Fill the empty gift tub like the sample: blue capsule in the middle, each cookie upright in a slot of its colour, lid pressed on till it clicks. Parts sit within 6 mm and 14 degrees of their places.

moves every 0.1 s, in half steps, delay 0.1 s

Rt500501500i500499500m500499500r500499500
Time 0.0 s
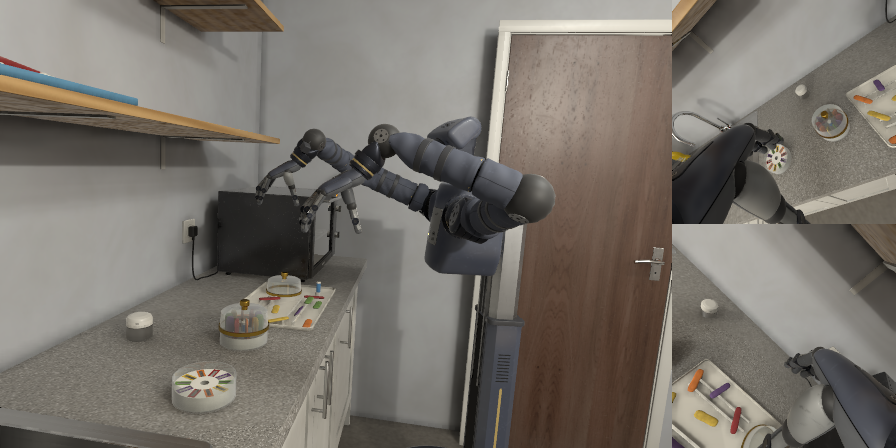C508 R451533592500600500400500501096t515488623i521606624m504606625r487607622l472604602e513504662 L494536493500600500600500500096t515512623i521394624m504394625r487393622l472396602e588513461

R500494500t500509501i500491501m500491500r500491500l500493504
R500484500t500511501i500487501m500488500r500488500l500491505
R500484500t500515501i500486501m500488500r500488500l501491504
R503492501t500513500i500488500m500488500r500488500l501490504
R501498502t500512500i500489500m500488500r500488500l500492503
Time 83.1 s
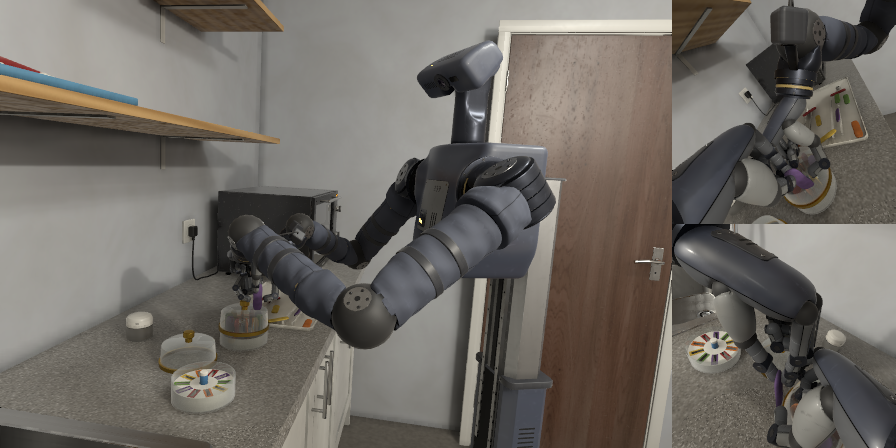C508 R452586503507592462401500483015t517526606i517568608m506544571r490540561l478540556e515571589 L451574499501594533527532409000t515461624i516446626m506456568r490460560l479460555e508556406

R502490521r500501504l501499503 L499490496
R500486528 L498484484m500499499r499499499l500499499
R499486530501498502500l501499502 L495482467498496501500
R492488540506486510500 L489492442491484499500
R489492548513472521500 L483508421484472498500
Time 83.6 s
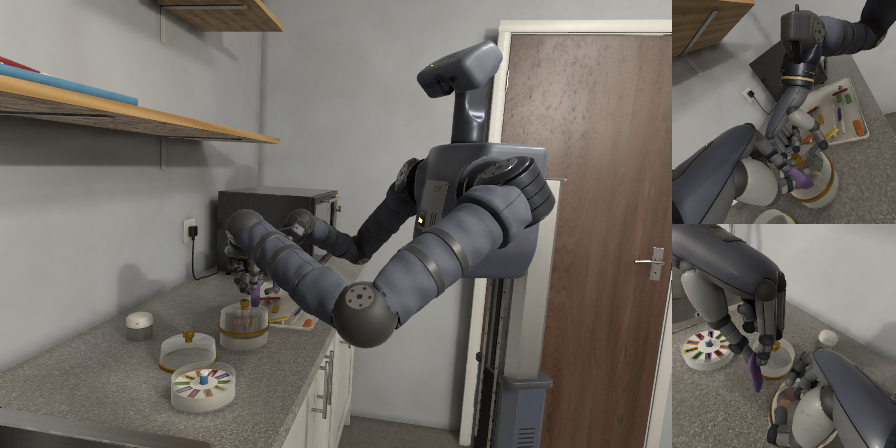C508 R452583509506592462402499481016t517526606i517569608m506544574r490540566l479539559e517568594 L450571494500595532529530409000t515461624i516446626m506456566r490458559l478459553e508555404

R483498554518460529500 L480528402481464497500
R480504558520454533500 L479542394479458496500
R480510558519452536500 L479548399479458496500
R479514556519452537500 L479548411480462497500
R477518557521450537500 L483546431482470499500
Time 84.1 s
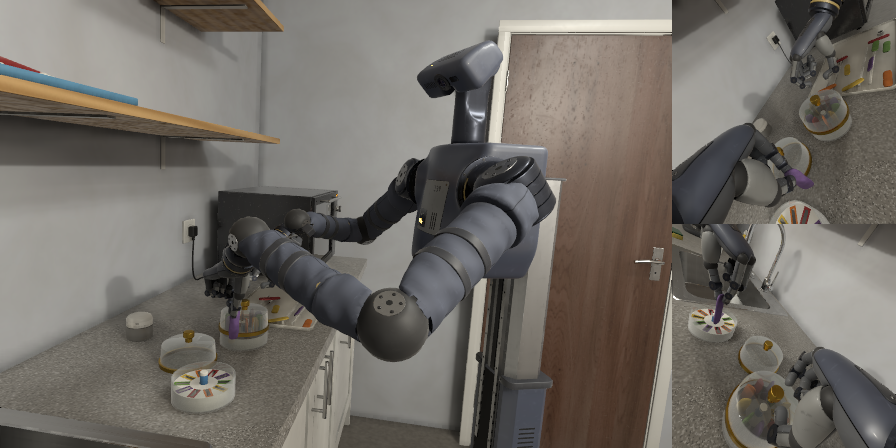C508 R446584525490597478421479443016t517526606i517569608m506544574r490540566l479539560e521554609 L444580467495599513560513421000t515461624i516446626m506455566r490458558l478459553e516553389

R477520555521450537500 L489538452487478499500
R477522555519452536500 L495522476
R479524554519454536500
R480524551521454535500
R481526549521454535500
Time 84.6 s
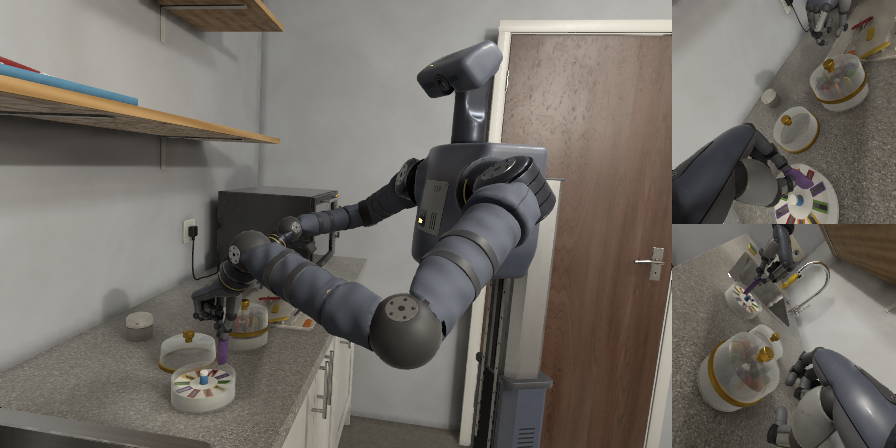C508 R439590540465593486462473412016t517526606i517569608m506544574r490540566l479539560e524541618 L442587458495600505570507429000t515461624i516446626m506455566r490458558l478459553e520554386

R480530547521452535500
R478534548521450535500
R479536545519452536500
R484540541518456534500
R489538530516464528500
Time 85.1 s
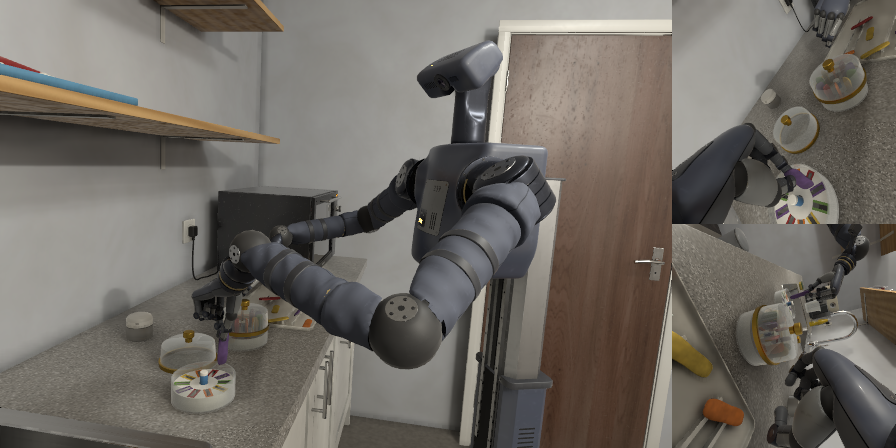C508 R433598553444581482511485402016t517526606i517569608m506544574r490540566l479539560e525546616 L442587458495600505570507429000t515461624i516446626m506455566r490458558l478459553e520554386

R492530518513472521500
R497518508510482513500
R498508501
hold
hold
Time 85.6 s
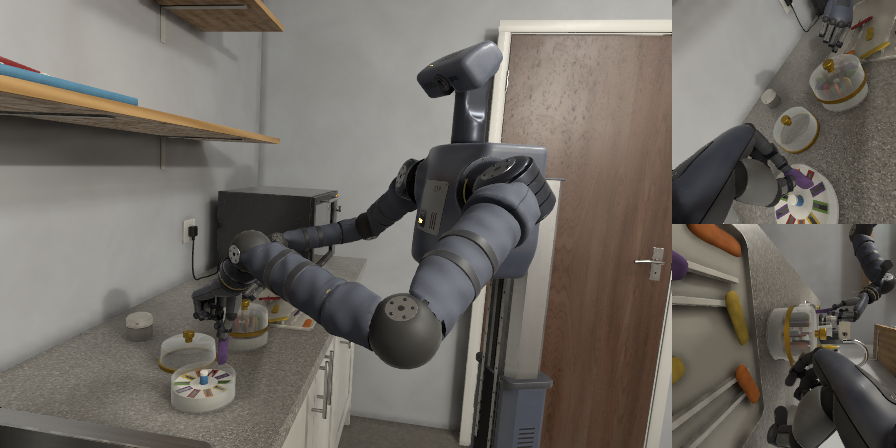C508 R431604556437574477530496405016t517526606i517569608m506544574r490540566l479539560e525551613 L442587458495600505570507429000t515461624i516446626m506455566r490458558l478459553e520554386

R502518499 L499516496505492496500
R503534501498500501500 L497528493510486494500
R502538499 L498532494509490496500
R500530500500500500500 L499526496
R502524499 L502528499
